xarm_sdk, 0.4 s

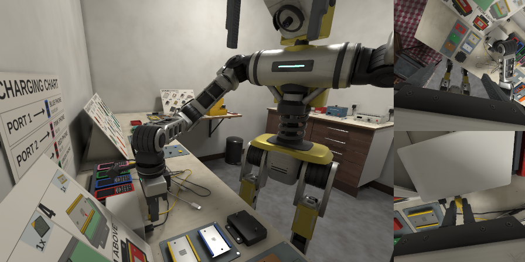R 526 -159 39, 0 0 -100, -36 -93 0, 15. L 449 57 447, 0 0 -100, 0 -100 0, 110. Base. Camera 736 181 380, -71 -65 -28, -68 73 2
right.set_servo_cartesian([526.4, -159.4, 38.6, 179.9, 0.1, -21.1])
right.set_gripper_position(115)
left.set_servo_cartesian([449.3, 57.1, 446.9, 180.0, 0.0, 0.0])
left.set_gripper_position(850)
base.move(0.0, 0.0, 0.0)

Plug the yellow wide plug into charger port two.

right.set_servo_cartesian([539.5, -164.3, 38.5, 180.0, 0.1, -21.0])
right.set_gripper_position(0)
base.move(0.2, 0.0, 0.0)
